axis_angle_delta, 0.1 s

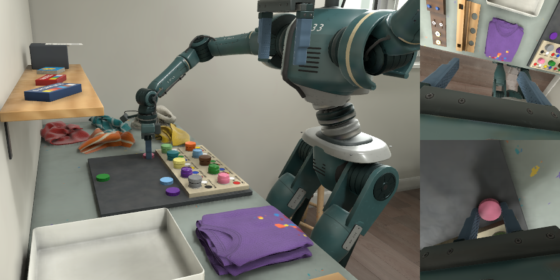R 462 -396 750, -1 0 -100, -21 -98 0, 40. L 367 303 1161, 0 0 -100, 0 -100 0, 110. Base. Camera 739 903 1213, -35 -89 -30, -93 36 2

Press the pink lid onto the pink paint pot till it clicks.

right position: 0.0 0.0 0.0; gripper: 2.9
left position: 0.0 0.0 0.0
base: 0.0 0.0 0.0
